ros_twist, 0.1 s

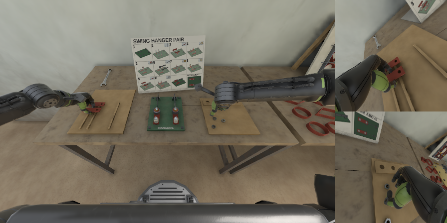R 473 -240 20, -1 0 -100, 82 -58 -1, 15, tips 17 25 106, 17 68 107, 7 43 75, -10 40 66, -22 39 59. L 484 397 22, 3 0 -100, -100 0 -3, 12, tips 15 -28 124, 15 -66 125, 6 -43 66, -10 -40 59, -21 -39 53. Base. Head 0 50. Camera 99 1 463, 64 0 -77, 0 -100 0

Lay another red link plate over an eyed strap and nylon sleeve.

right_twist: {linear: {x: 0.000, y: 0.000, z: 0.000}, angular: {x: 0.00, y: 0.00, z: 0.00}}
right_gripper: {position: 0.015}
right_thumb: {thumb_x: 0.000, thumb_y: 0.000, thumb_z: 0.000}
right_index: {index_x: 0.000, index_y: 0.000, index_z: 0.000}
right_middle: {middle_x: 0.000, middle_y: 0.000, middle_z: 0.000}
right_ring: {ring_x: 0.000, ring_y: 0.000, ring_z: 0.000}
right_little: {little_x: 0.000, little_y: 0.000, little_z: 0.000}
left_twist: {linear: {x: 0.000, y: 0.000, z: 0.000}, angular: {x: 0.00, y: 0.00, z: 0.00}}
left_gripper: {position: 0.000}
left_thumb: {thumb_x: 0.000, thumb_y: 0.000, thumb_z: 0.000}
left_index: {index_x: 0.000, index_y: 0.000, index_z: 0.000}
left_middle: {middle_x: 0.000, middle_y: 0.000, middle_z: 0.000}
left_ring: {ring_x: 0.000, ring_y: 0.000, ring_z: 0.000}
left_little: {little_x: 0.000, little_y: 0.000, little_z: 0.000}
cmd_vel: {linear: {x: 0.000, y: 0.000}, angular: {z: 0.00}}
head: {pan: 0.00, tilt: 0.00}
